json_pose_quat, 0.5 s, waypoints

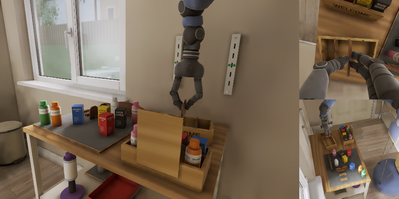R 802 -332 128, -1 4 -100, -20 98 4, 0, tips 0 -11 175, 15 11 177, -15 10 177. Base. Camera 178 -525 300, 85 48 -24, 50 -87 4
{"arm": {"position": [0.802, -0.332, 0.128], "rotation": [0.005, 0.099, -0.995, -0.019], "gripper": 0.000, "thumb": [0.000, -0.011, 0.175], "index": [0.015, 0.011, 0.177], "middle": [-0.015, 0.010, 0.177]}, "base": [0.000, 0.000, 0.000]}

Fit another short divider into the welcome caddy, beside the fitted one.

{"arm": {"position": [0.802, -0.331, 0.116], "rotation": [0.004, 0.099, -0.995, -0.018], "thumb": [0.000, 0.010, 0.164], "index": [0.015, -0.007, 0.170], "middle": [-0.015, -0.006, 0.170]}}
